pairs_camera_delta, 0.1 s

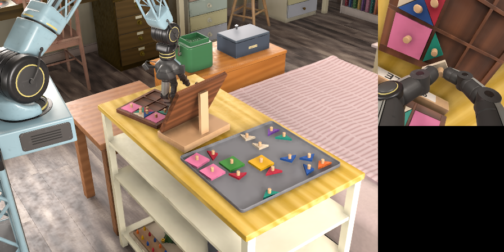R -72 -102 1966, 4 86 51, 30 -50 81, 6, tips 0 -16 176, 30 126 156, 0 13 179, -30 126 156. Base. Camera 983, -4 -86 -51

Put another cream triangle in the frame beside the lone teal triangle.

position x=+1 y=+3 z=+3 grip=-6 thumb thumb_x=+0 thumb_y=+7 thumb_z=-3 index index_x=+0 index_y=+2 index_z=-2 middle middle_x=+0 middle_y=-11 middle_z=-4 ring ring_x=+0 ring_y=+2 ring_z=-3 | base forward=+0 left=+0 turn_left=+0.0
